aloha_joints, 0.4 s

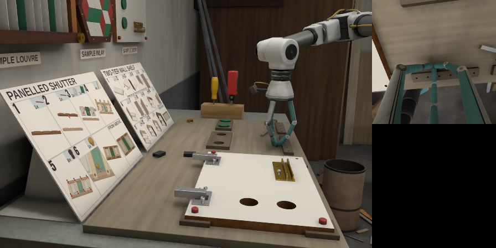R joints 78 105 -91 118 -94 77 -13, 289 -472 37, 0 0 -100, -89 -46 0, 4, tips 0 -11 198, 6 4 200, -6 4 200. Torso joints 372. Base. Camera 890 503 360, -28 -93 -23, -96 29 1
[1.368, 1.832, -1.584, 2.068, -1.638, 1.337, -0.231, 0.02, 0.000, -0.011, 0.198, 0.006, 0.004, 0.200, -0.006, 0.004, 0.200, 0.372, 0.000, 0.000, 0.000]

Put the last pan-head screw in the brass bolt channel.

[1.367, 1.802, -1.577, 2.057, -1.640, 1.343, -0.211, 0.09, 0.000, 0.010, 0.189, -0.023, -0.013, 0.183, 0.024, -0.013, 0.183, 0.372, 0.000, 0.000, 0.000]
